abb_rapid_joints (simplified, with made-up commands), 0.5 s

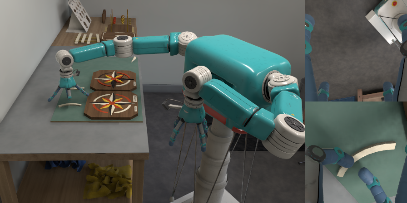R joints 72 52 -67 36 89 -85 -81, 589 -488 41, -1 1 -100, 19 98 1, 14, tips 0 -13 111, 93 0 112, 0 14 111, -93 0 111. L joints 77 57 -50 113 -82 106 -16, 405 206 199, 0 0 -100, 0 -100 0, 126, tips 0 73 123, 73 0 123, 0 -73 123, -73 0 123. Torso joints 445. Base. Camera 972 802 793, -49 -71 -50, -84 54 5
T_ROB_R: MoveAbsJ [71.6,52.2,-66.6,36.3,89.2,-84.8,-81.2], v10, fine, tool0;
T_ROB_R: g_MoveTo 13.5;
T_ROB_R: Set_thumb [0.0,-13.2,110.8];
T_ROB_R: Set_index [92.6,0.0,111.7];
T_ROB_R: Set_middle [0.0,13.7,111.5];
T_ROB_R: Set_ring [-92.9,0.0,111.5];
T_ROB_L: MoveAbsJ [77.4,56.7,-50.2,113.5,-82.2,106.0,-16.4], v10, fine, tool0;
T_ROB_L: g_MoveTo 126.1;
T_ROB_L: Set_thumb [0.0,72.7,123.1];
T_ROB_L: Set_index [72.8,0.0,123.1];
T_ROB_L: Set_middle [0.0,-72.8,123.1];
T_ROB_L: Set_ring [-72.8,0.0,123.1];
Set_torso [445.2];
Set_base [0.0,0.0,0.0];

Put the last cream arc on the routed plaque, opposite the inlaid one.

T_ROB_R: MoveAbsJ [73.8,43.3,-66.9,19.2,88.1,-83.0,-88.4], v150, fine, tool0;
T_ROB_R: g_MoveTo 13.7;
T_ROB_R: Set_index [96.1,0.0,108.2];
T_ROB_R: Set_middle [0.0,13.1,111.7];
T_ROB_R: Set_ring [-95.9,0.0,108.5];
T_ROB_L: MoveAbsJ [77.5,56.6,-50.2,113.5,-82.2,106.1,-16.4], v10, fine, tool0;
Set_base [0.3,0.0,0.0];
